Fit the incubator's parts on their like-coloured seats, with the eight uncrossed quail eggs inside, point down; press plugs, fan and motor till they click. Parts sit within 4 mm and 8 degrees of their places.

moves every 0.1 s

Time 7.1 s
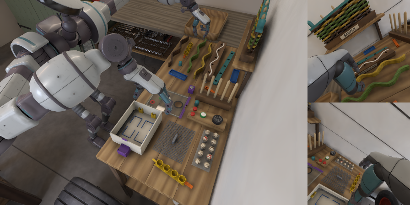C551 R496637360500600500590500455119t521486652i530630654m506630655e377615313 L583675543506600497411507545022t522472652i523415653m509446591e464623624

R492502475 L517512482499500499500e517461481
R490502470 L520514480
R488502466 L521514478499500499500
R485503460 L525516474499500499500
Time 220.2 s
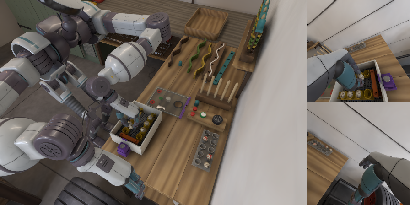C551 R472651293499600500590501455119t521486652i530630654m506630655e338629310 L468688367501600496401502512008t521462653i524424655m509445581e506620467

L468513513502485501500e481477475
L479514508502489501500e488496481
L489513504502492501500e494505488
L496509501
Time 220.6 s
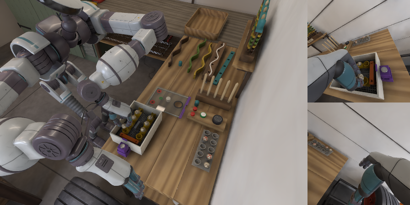C551 R471651293499600500590501455119t521486652i530630654m506630655e338628310 L460693370501600497400501497008t521462653i524424655m509445581e501615460

L498506501501498501500
L499502500
L499501500
hold
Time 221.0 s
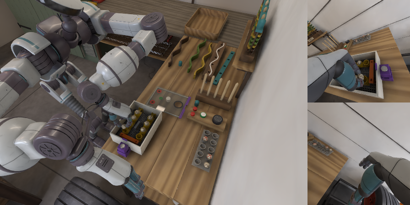C551 R471651293499600500590501455119t521486652i530630654m506630655e338629310 L460694370500600497400500497008t521462653i524424655m509445581e500616459

hold
hold
Re500500500 L500504499e501508498
L500507499501500500500e501514496
Re500501499 L500510499e502519497
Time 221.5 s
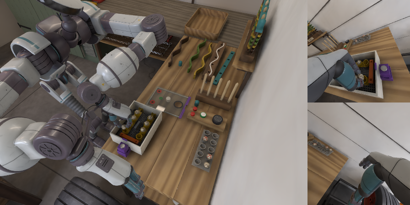C551 R471651293499600500590501455119t521486652i530630654m506630655e338629310 L460695370500600498400500497008t521462653i524424655m509445581e501619459

L501509499e502520498
Re500499500 L501508500
L500509501e501508500
L500507500e499505498
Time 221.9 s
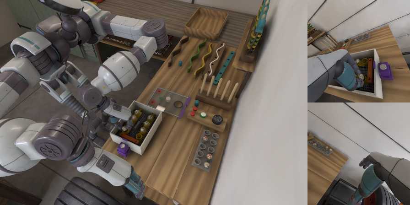C551 R472651293500600500590500455119t521486652i530630654m506630655e338629310 L460698369501600498400501497008t521462653i524424655m509445581e501624458

L499511501t501495499i500504499
L500506499t500498500i500501500
Lt500501500i500499500
L500500500
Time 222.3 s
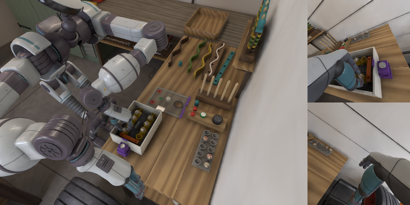C551 R471651293499600500590501455119t521486652i530630654m506630655e338630310 L460702370500600499400500497009t521463653i523423656m509445581e501626458

Lt500501500i500499500
Lt500501500
Lt500503500i499497500
Lt500505500i499494500m500500503
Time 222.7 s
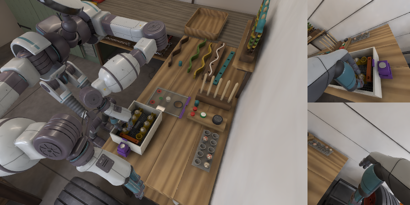C551 R471651293499600500590501455119t521486652i530630654m506630655e338630310 L460701370500600498400500497011t521465653i523421656m509445581e501626458

Lt500503500i499495499m500502505
Lt500501500m500502506
Lt500499500m500502505
Lm500501504
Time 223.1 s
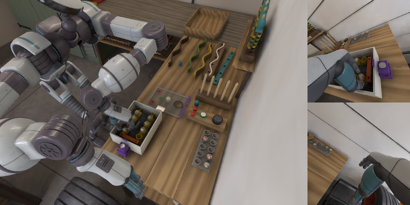C551 R471651293499600500590501455119t521486652i530630654m506630655e338630310 L460701370500600498400500497015t521467653i523417655m509447587e501626458

Li500501500m500500503
Li500501500m500500503
Lm499499502
Lm499499502
hold
Lm500499502
hold
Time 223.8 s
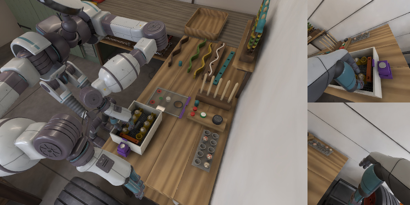C551 R471651293499600500590501455119t521486652i530630654m506630655e338630310 L460701370500600498400500497015t521467653i523417655m508446592e501626458

hold
L501489500
L503479499t500502500i500498500e500486503
Re500498501 L514475495498500499500e500469507
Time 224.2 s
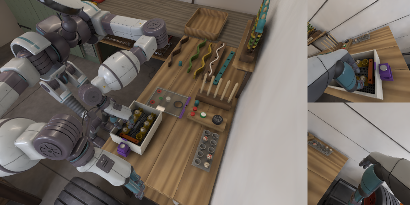C551 R471651293499600500590501455119t521486652i530630654m506630655e338630310 L461696369501600498400500497016t521468653i523416655m508446593e502624459

L527479491497500500500t500502500e502468513
L540483486496499500500e506479517
L548488482495499500500e508494516
L551494480495500500500e509500516
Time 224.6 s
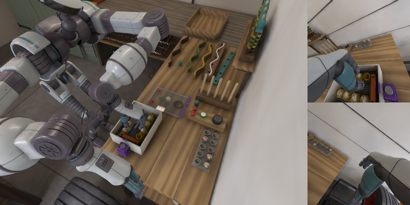C551 R471651293499600500590501455119t521486652i530630654m506630655e338629310 L477690363501600493400501496018t521469653i523415655m508446593e503615464

L552497479495500500500e508504513
L551497478495500499500e507508510
L551499478495500499500e507516507
Re501502499 L551501478495500499500e506516505
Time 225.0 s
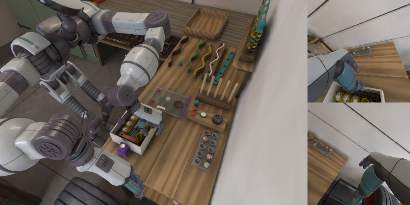C551 R471651293499600500590501455119t521486652i530630654m506630655e338629310 L498689353501599487400500496018t521469653i523415655m508446593e506618468

L552502478495500499500e504514503
Re499497500 L552501477495500499500e502510500
L551504478495499499500e500512496
L551502477494499499500e499511495
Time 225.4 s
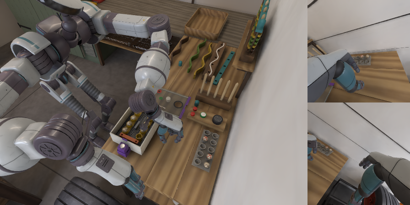C551 R471651293499600500590501455119t521486652i530630654m506630655e338629310 L519689344501598481400500495018t521469653i523415655m508446593e507623468

L550504478494500499500e498511492
L551506478495500499500e497514492
L551507478495500498500e495516488
L551510478494500498500e494518486
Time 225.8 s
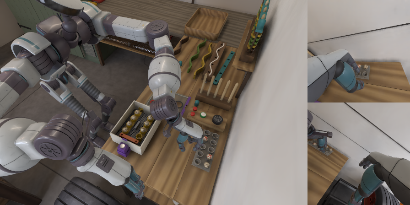C551 R471651293499600500590501455119t521486652i530630654m506630655e338630310 L538691336501597476400500495018t521469653i523415655m508446593e505628463

L550510479494500498500e492517484
L544516482494499499500e491523484
L537516484494499499500e491529485
L526517490e493531491
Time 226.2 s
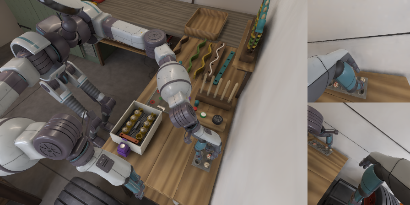C551 R471651293499600500590501455119t521486652i530630654m506630655e338629310 L557696327502595469400500495018t521469653i523415655m508446593e501636456

L515517496497500499500
L505512498
L501507499
L499503499499500499500
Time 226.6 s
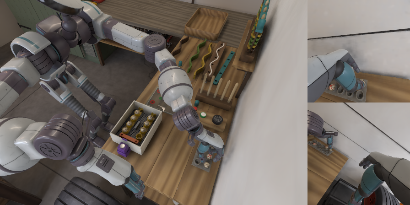C551 R472651293499600500590501455119t521486652i530630654m506630655e338629310 L560700327502594467400501495018t521469653i523415655m508446593e500643455

hold
L500500500
hold
hold
hold
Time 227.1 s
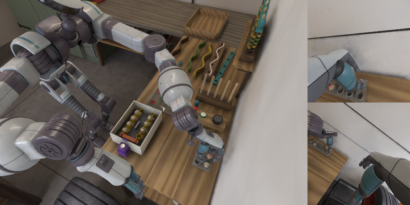C551 R471651293499600500590501455119t521486652i530630654m506630655e338629310 L560700327503594467400501495018t521469653i523415655m508446593e500643456

L500509500499500501500
L501518500498500501500
L502524500
L501523500499500500500
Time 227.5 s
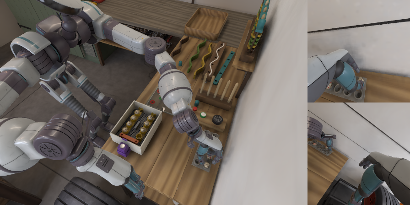C551 R471651293499600500590501455119t521486652i530630654m506630655e338629310 L561707326502594465400500495018t521469653i523415655m508446593e500647456

L500519500499500500500
L500512500
L500506500
hold
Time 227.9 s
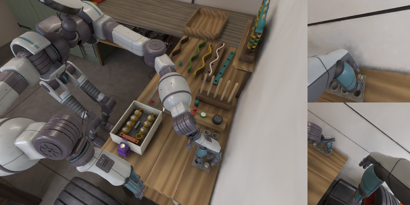C551 R471651293499600500590501455119t521486652i530630654m506630655e338629310 L560712326502593464400500495018t521469653i523415655m508446593e500650456

hold
Lt501497500i500501500
Lt500494500i500505500
Lt500491500i500508500
Lt500495500i501510500
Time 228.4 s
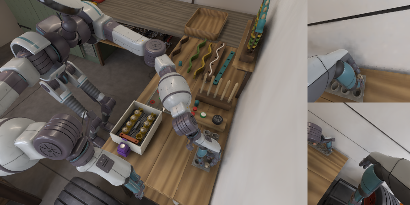C551 R471651293499600500590501455119t521486652i530630654m506630655e338629310 L560712326502593464400500495009t521463653i523421655m508446593e500650456

Lt500495500i501505500
Lt500498499i500501499
Lt501494498i501503498m500500497
Lt501494498i501505498m500501496
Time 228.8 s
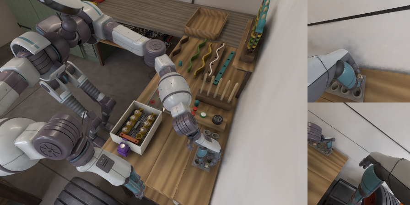C551 R471651293499600500590501455119t521486652i530630654m506630655e338629310 L560712326502593464400500495007t521462653i524422654m508446592e500650456

L500498500
L500489500m500500496e502491500
L500479500m500500496e503486501
L500477500m500500496e502486501
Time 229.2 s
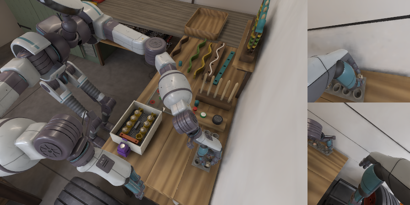C551 R471651293499600500590501455119t521486652i530630654m506630655e338629310 L560706326502593464400500495007t522461653i524422654m509446587e501648456

L500481500m500500496
L500488500
L500494500m500499497
hold
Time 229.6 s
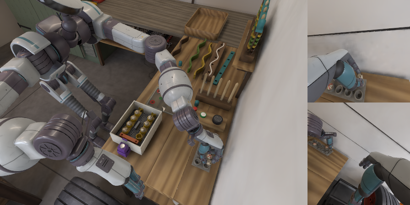C551 R471651293499600500590501455119t521486652i530630654m506630655e338629310 L560702326502593464400500495007t522461653i524422654m509446583e501645457

hold
Lm500499498
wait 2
L490495501
L478491502
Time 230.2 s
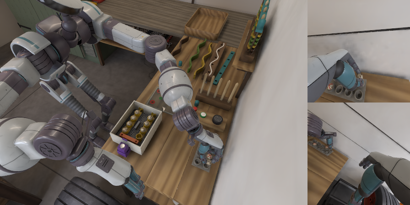C551 R471651293499600500590501455119t521486652i530630654m506630655e338629310 L559701326502593464400500495008t522461653i524422654m509444580e501644457

L464485506
L455484509501500499500e510486517
L451483514e511484518
L449485516e510486518
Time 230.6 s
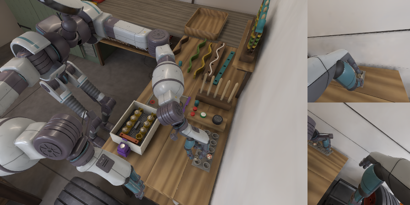C551 R471651293499600500590501455119t521486652i530630654m506630655e338629310 L542695330504593464400502495008t522461653i524422654m509444580e506639464

L450487519501500500500e509489517
L450488520e508489517
L450489522501501500500e507488515
L450490523e506490513
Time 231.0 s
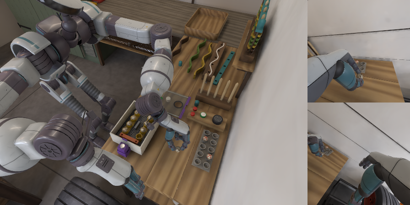C551 R471651293499600500590501455119t521486652i530630654m506630655e338629310 L525690337505593464400503494008t522461653i524422654m509444580e509635471

L450489523502500499500e504492510
L451490524e502493505
L451491524e501490504
L451494524501500500500e501493503
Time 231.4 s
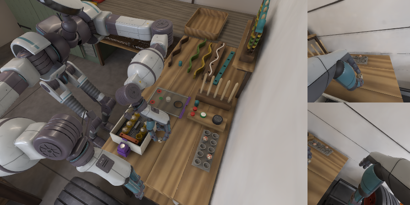C551 R471651293499600500590501455119t521486652i530630654m506630655e338629310 L505686347506593464400505495008t522461653i524422654m509444580e511632475

L450498524501501499500e499495499
L451505524502501499500e499500497
L458511520e497504493
L467520516502500500500e497511492
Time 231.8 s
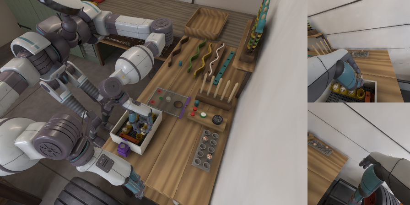C551 R471651293499600500590501455119t521486652i530630654m506630655e338629310 L483687358508593465400506495008t522461653i524422654m509444580e511631474

L480520509e497509493
L490518504501500500500
L497511501
L499507501
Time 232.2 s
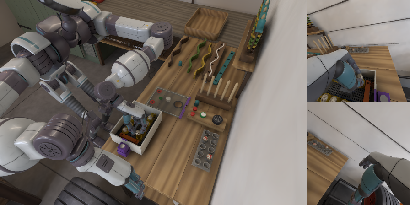C551 R471651293499600500590501455119t521486652i530630654m506630655e338629310 L478694360508594466400507495008t522461653i524422654m509444580e510635472

hold
L500501500
hold
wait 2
L500504500
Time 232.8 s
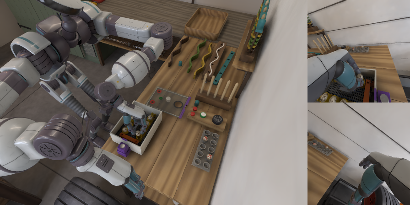C551 R471651293499600500590501455119t521486652i530630654m506630655e338629310 L478694360508594466400507495008t522461653i524422654m509444580e510635472

L501507500
L501509500500500499500
L501508500
L500509500
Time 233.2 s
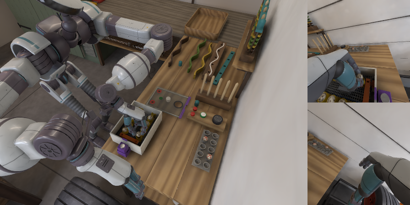C551 R471651293499600500590501455119t521486652i530630654m506630655e338629310 L478698360509594466400508495008t522461653i524422654m509444580e510637472

L500509500
L500509500
L500509500t501496499i500504499e499502498
L499506500t500499500i500501500
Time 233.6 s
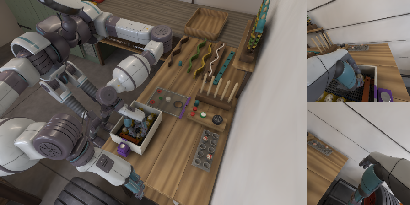C551 R471651293499600500590501455119t521486652i530630654m506630655e338629310 L478701360509594466400508495008t522461653i524422654m509444580e510639472

Lt500501500i500499500
hold
L500500500t500501500i500499500
Lt500501500i500499500
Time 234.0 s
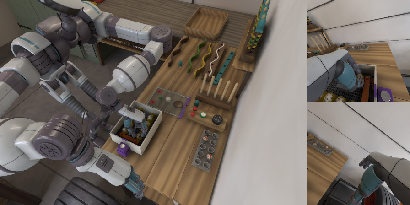C551 R471651293499600500590501455119t521486652i530630654m506630655e338629310 L478702360509594466400508495010t522463653i524421655m509444580e510639472

Lt500502500i500498500
Lt500503500m500500502
Lt500503500i499498500m500501506
Lm500500507
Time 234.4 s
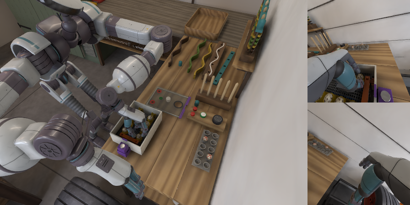C551 R471651293499600500590501455119t521486652i530630654m506630655e338629310 L478702360509594466400508495013t521465653i524418655m509445583e510639472

L500498500m500500504
L500490500m500500503
L500482500501500501500m500500503
L500481499504500501500
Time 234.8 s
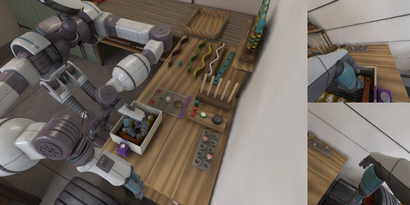C551 R471651293499600500590501455119t521486652i530630654m506630655e338629310 L478698360508594466400507495014t521466653i523418655m509445588e510638472

L501487498508499502500m500500503
L501490497513499503500m500500503e492485485
L501492496516499504500i500499500e490482482
L500491496516500504500m500500502e488473481
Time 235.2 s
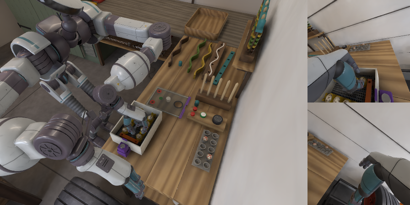C551 R471651293499600500590501455119t521486652i530630654m506630655e338629310 L478694360505598482400504495014t521466653i523417655m509445592e507632467

L500492497515500504500e488470483
L501493499511500502500e489473486
L500497499508500502500e491479490
L500497499504500501500e494484494
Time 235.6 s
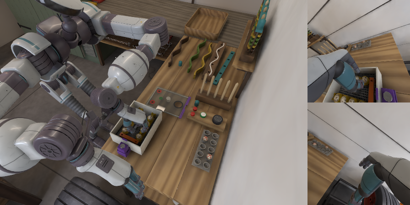C551 R471651293499600500590501455119t521486652i530630654m506630655e338629310 L478691360501600498400501496015t521466653i523417655m509445593e503621461

L501498500502500500500e495487496
L500501501501500500500e498493499
hold
hold
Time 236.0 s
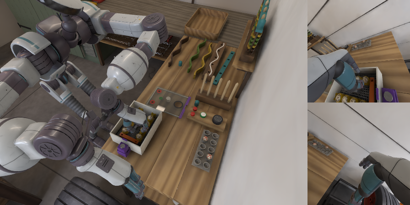C551 R471651293499600500590501455119t521486652i530630654m506630655e338629310 L478691360501600500400501496015t521466653i523417655m509445593e501617460

hold
hold
L504498510t500503500i500498500
L510497521t500506500i499495500
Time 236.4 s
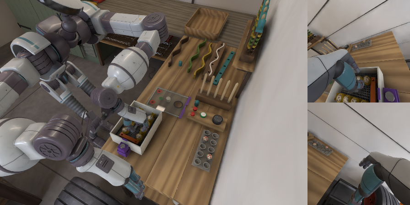C551 R471651293499600500590501455119t521486652i530630654m506630655e338629310 L479691362501600500400501496017t521468653i523416655m509445593e502618461

L517496533t500507500i499494500e517494533
L522497541i499496500e519494540
L526497546t500502500e520493547
L528499547e519495550
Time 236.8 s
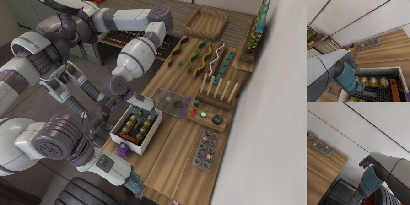C551 R471651293499600500590501455119t521486652i530630654m506630655e338629310 L487690377501600500400501496025t521473653i522411655m509445593e510615477

L528499546
L529500545
L529500545e512498551
L530502545e510497553
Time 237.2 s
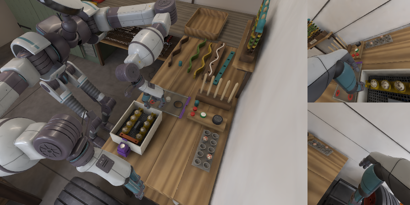C551 R471651293499600500590501455119t521486652i530630654m506630655e338629310 L501689398501600500400501496025t521473653i522411655m509445593e516615499

L529503545501499500500e508500552
L529505545e506504552
L530507544e504505553
L529510543e501505550
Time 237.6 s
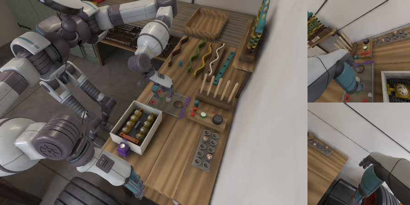C551 R471651293499600500590501455119t521486652i530630654m506630655e338629310 L513692416501600501400501495025t521473653i522411655m509445593e519616520

L525514538e500506545
L519517530
L512516518
L506515509
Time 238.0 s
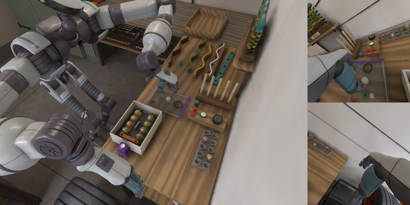C551 R471651293499600500590501455119t521486652i530630654m506630655e338629310 L520697427501600501400501495025t521473653i522411655m509445593e519619535

L502510503
L501505501
L500502500
hold
hold
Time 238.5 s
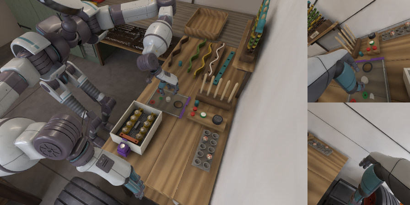C551 R471651293499600500590501455119t521486652i530630654m506630655e338629310 L521700427501600501400501495025t521473653i522411655m509445593e519621536

hold
L500500500
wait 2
L500508500
L500517500
L500523500e502511497
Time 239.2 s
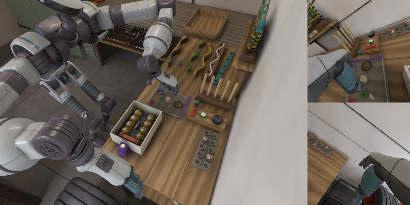C551 R471651293499600500590501455119t521486652i530630654m506630655e338629310 L521705428501600501400501495025t521473653i522411655m509445593e520623535

Re501502500 L501522499e501509496
L500517499e501506496
L500512500
L499508501
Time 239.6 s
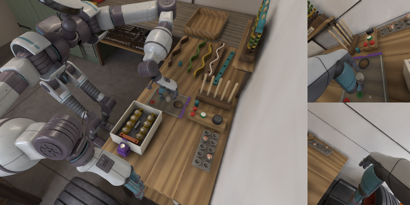C551 R471651293499600500590501455119t521486652i530630654m506630655e338630310 L521712427501600501400501495025t521473653i522411655m509445593e520626534

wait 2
Lt500498500i500501500
Lt500494500i501505500
Lt500491500i501508500
Lt500489500i501511500
